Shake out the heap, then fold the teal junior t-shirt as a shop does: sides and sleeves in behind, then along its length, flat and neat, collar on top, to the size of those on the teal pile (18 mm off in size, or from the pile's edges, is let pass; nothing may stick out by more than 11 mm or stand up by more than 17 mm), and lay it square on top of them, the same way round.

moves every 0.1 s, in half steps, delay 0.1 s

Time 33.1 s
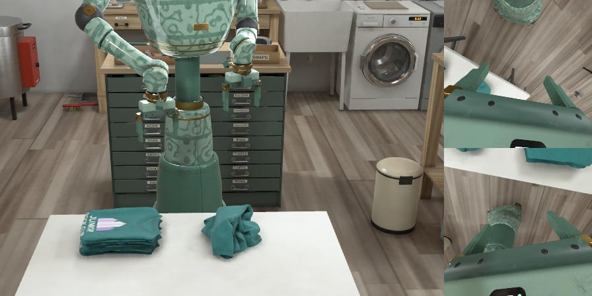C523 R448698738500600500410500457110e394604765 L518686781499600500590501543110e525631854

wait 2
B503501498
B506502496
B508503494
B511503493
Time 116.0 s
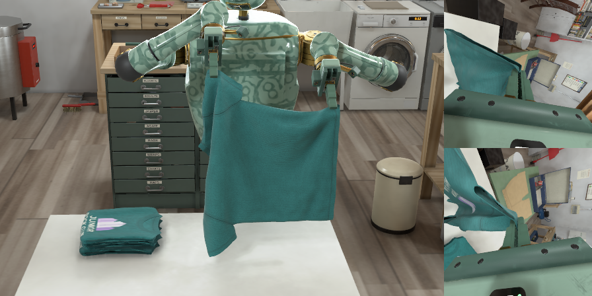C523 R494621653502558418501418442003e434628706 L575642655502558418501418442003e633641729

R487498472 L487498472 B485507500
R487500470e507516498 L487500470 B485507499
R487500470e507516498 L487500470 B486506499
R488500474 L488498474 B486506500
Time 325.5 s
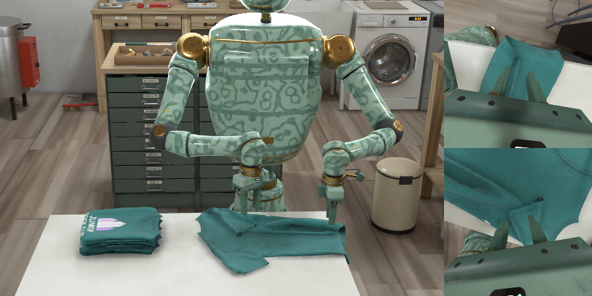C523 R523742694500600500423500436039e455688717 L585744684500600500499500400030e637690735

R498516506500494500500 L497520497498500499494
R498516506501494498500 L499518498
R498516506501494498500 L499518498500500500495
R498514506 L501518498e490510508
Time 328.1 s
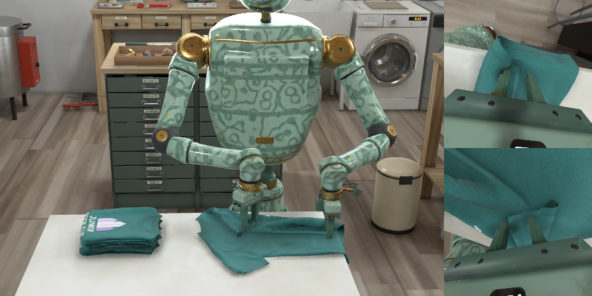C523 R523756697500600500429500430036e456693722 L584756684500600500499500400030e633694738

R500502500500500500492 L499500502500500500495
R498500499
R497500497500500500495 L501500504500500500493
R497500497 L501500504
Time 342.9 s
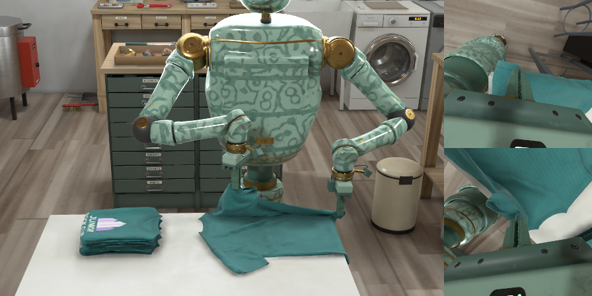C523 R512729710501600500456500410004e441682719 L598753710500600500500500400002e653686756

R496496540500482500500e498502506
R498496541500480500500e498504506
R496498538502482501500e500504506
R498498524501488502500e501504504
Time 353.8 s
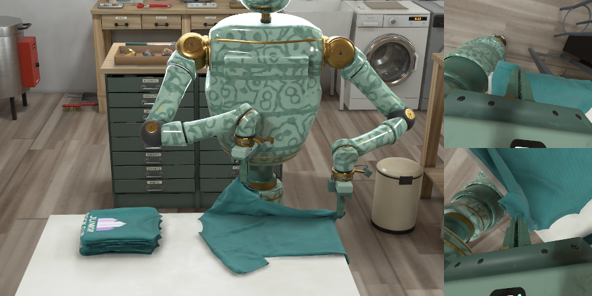C523 R519727720501600500460500408004e448685717 L598753710501600500500500400002e653686756

R500500506502498501500
R501502496500506500500
R502504486500508500500
R501506482500508500500
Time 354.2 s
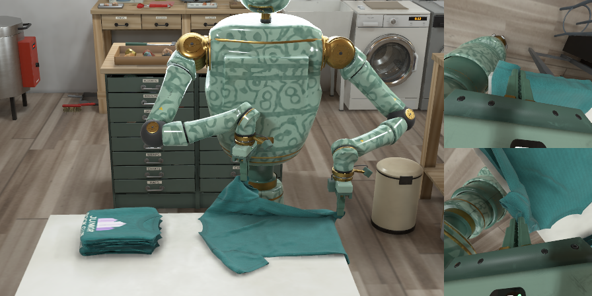C523 R519728722501600500461500408004e449685717 L598753710501600500500500400002e653686756

R499508479500508500500
R500510477500508500500
R500510475500510500500
R501510473500510500500
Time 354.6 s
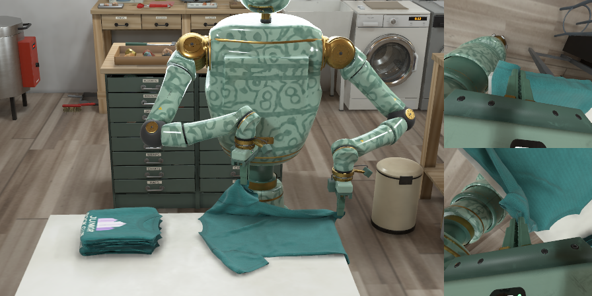C523 R519729717500600501457501410004e448685717 L598753710501600500500500400002e653686756

R501512473500512500500
R501514473498512499500
R501516471498514499500e504510509
R502520469500514500500
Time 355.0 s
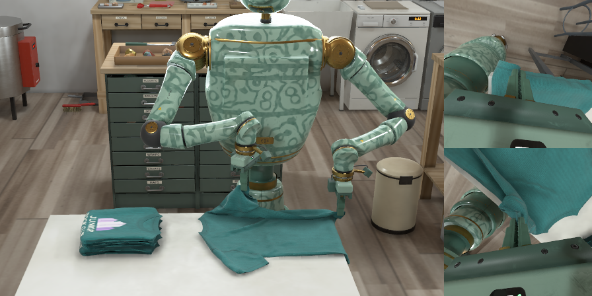C523 R519732712500600500449501414004e448686718 L598753710501600500500500400002e653686756

R500522467500516500500
R500522467500516500500
R500522469498514499500
R501522473498514499500
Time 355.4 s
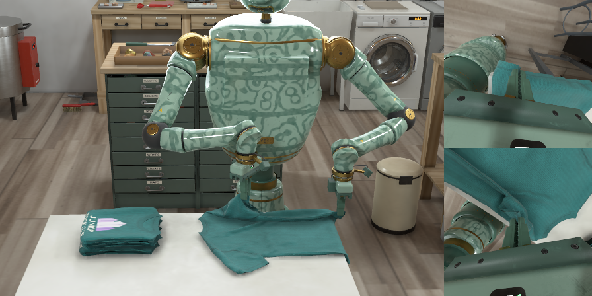C523 R519737705500600501440501420004e450687719 L598753710501600500500500400002e653686756

R500522475500512500500
R502522478500512500500
R501522480500512500500
R499522479498510499500
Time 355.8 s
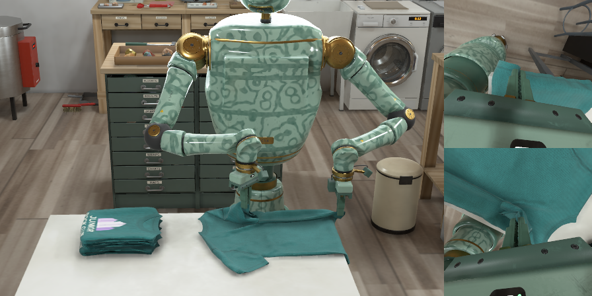C523 R520742699500600501433500426004e451689720 L598753710501600500500500400002e653686756

R499522479498510499500
R501522482500510500500
R500522484500510500500
R500522485500508500500
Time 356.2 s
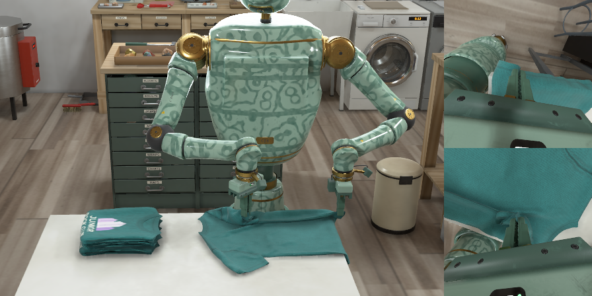C523 R519747695500600500427500431004e453690720 L598753710501600500500500400002e653686756

R499522487498508499500
R499522487498508499500
R500514492
R501504498
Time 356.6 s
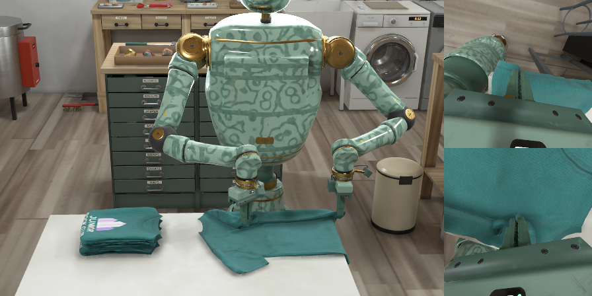C523 R519752692500600500423500436004e455691721 L598753710501600500500500400002e653686756

hold
hold
R499500498503502497500 L500500500502500501500
R498500493506502493500 L501500498506500502500
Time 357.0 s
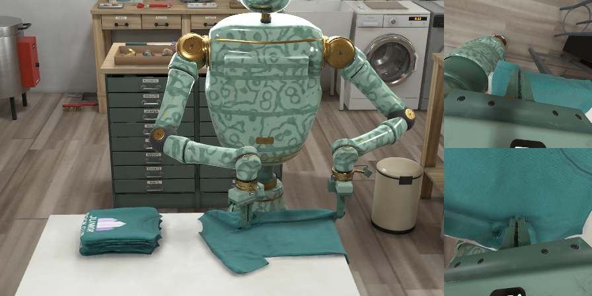C523 R519752691500600500423500436004e455691721 L598753710501600500500500400002e653686756

R498500491506502491500 L499500498508500500500
R496498491506504491500 L499500498510500501500
R494500490509504490500 L499500498510500501500
R495500488509504488500 L501500498513500499500
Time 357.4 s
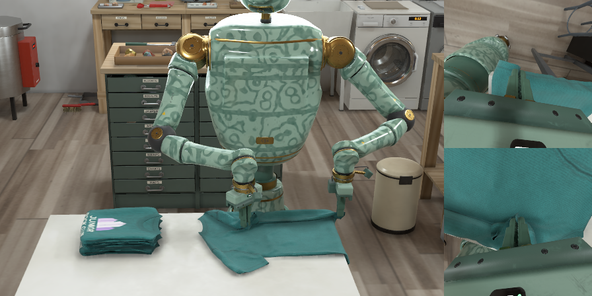C523 R519752690506600504422507437004e453691721 L598753710500600505500505400002e652686754

R497500489509504488500 L501500498513500499500
R497500489509504488500 L501500498513500499500
R497500487509504488500 L499502498512500501500
R495500488507504487500 L499500498512500501500
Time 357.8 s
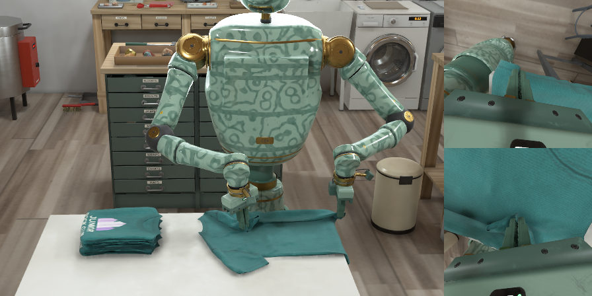C523 R518753687514598511422518440004e452690722 L598753709500599514500514401002e650687751

R495500488507502489500 L501500498512500501500
R496500491507502489500 L501500498511500499500
R498498491506502491500 L499500498509500498500
R498500493506502493500 L499500498506500500500
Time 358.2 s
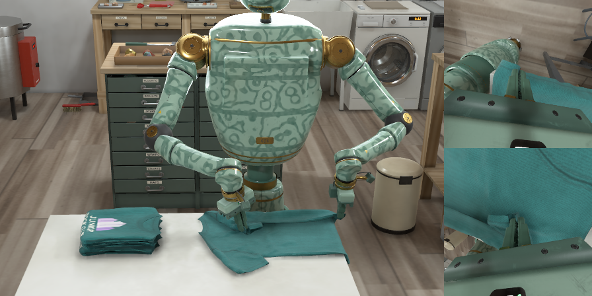C523 R517753685522596516423527443004e451690722 L598754709500597522500522403002e648687747

L500500500504500501500
L500498500502500501500
hold
hold
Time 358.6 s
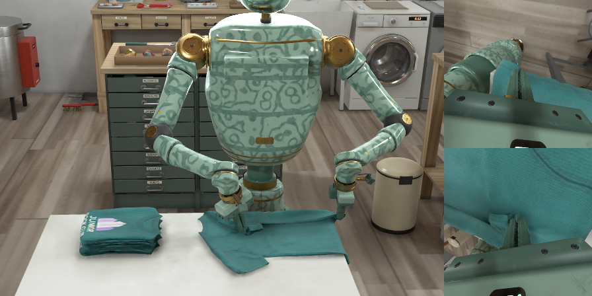C523 R517753684525595518423531444004e451690722 L598753708500597526499526403002e648687745

L501502498508500500500
L503502495516500500500
L502500492518500501500
L502500492516500500500
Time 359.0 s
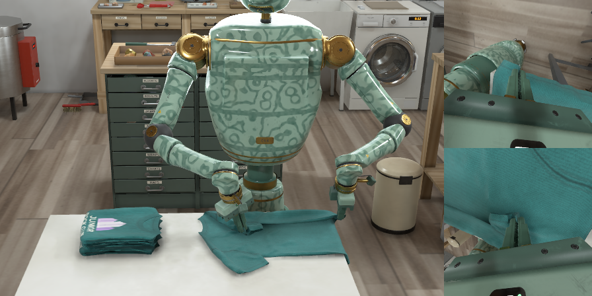C523 R517753684525595518423531444004e451690722 L598754708500595531499531405002e646687743

R499500502 L502500492513500499500
R499500502500500500510 L502498494508500500510
R498500499500500500506 L500498494502500499507
R498498499500500500507 L499498496500500500513
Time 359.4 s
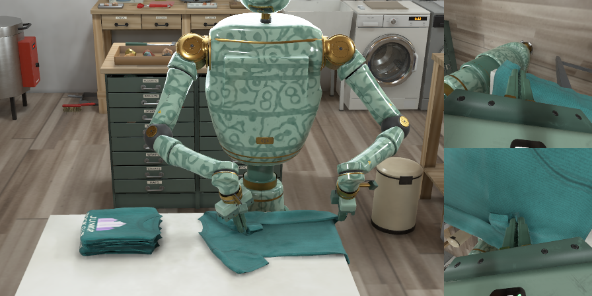C523 R517753684525595518423531444011e451690722 L598754706500592540499540408005e644687739

R496498499 L501498496
R497498497500500500514 L501496496500500500513
R497496497 L499496496
R495494497500500500516 L499494496
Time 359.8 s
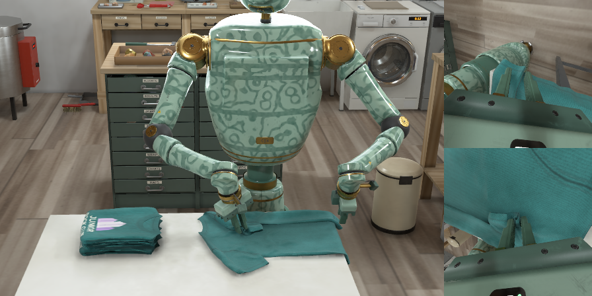C523 R516753683525595518423531444018e450690721 L598753705500591540499540409026e643687738

R491490496 L500490492
R491486496 L501484490500500500504e497498495
R489480493 L500478485
R486474492500500500504 L498474483
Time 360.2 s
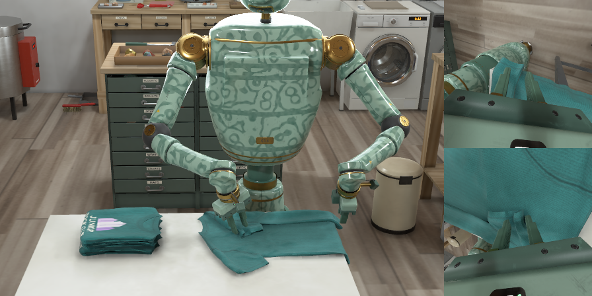C523 R514750682525595518423531444030e449688721 L598751703500591541499541409030e643686736

R487472493 L499474481
R492474492 L501474482500500500503
R496476491 L501476482
R498476491500498500503 L499478481
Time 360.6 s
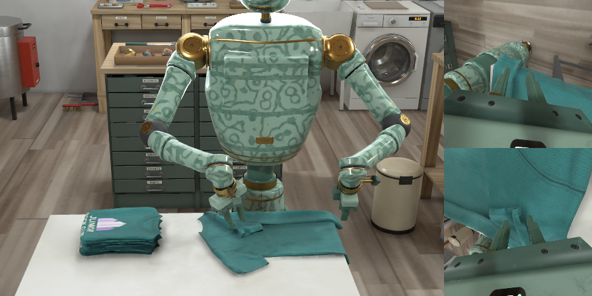C523 R512745681525595518423531444034e447686720 L598746699501591540499540409033e643684733

R500478494499496502500 L497480481498498499500
R498478493498492501500 L496480483496498501503
R500478494498490501500 L494480482494500500500
R500478494495488503500 L495482480494500500500
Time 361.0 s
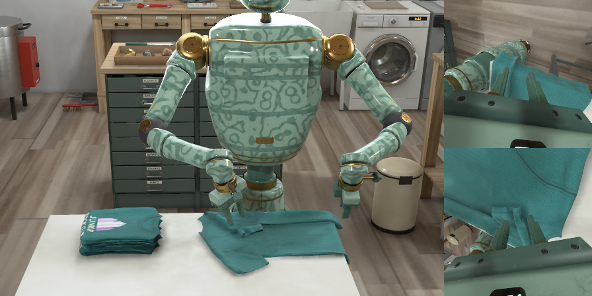C523 R512741679524595518424530442037e446684717 L598742695500592539500539408036e643682730

R500478492495486503500 L493482480492498500500
R500480492495486503504 L493482480492498500503
R500480492495484505500 L491482479490500499500
R500480492493480504500 L489484479490500499500
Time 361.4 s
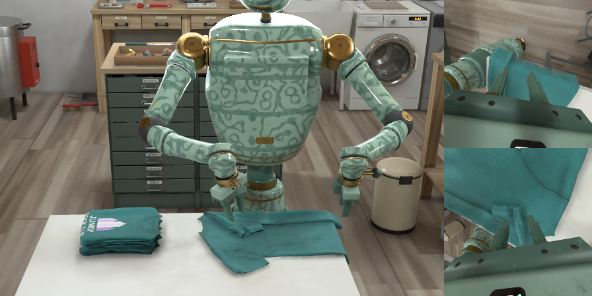C523 R512736677521596517430526434041e447681715 L596738691500594534501534406039e643680728

R500480492493478504500 L489484479488498499500
R500478492491476504500e509494490 L489484479488498499503
R502478492490476506500 L487484478485498500500
R502480492490474506504 L485484478485498500500
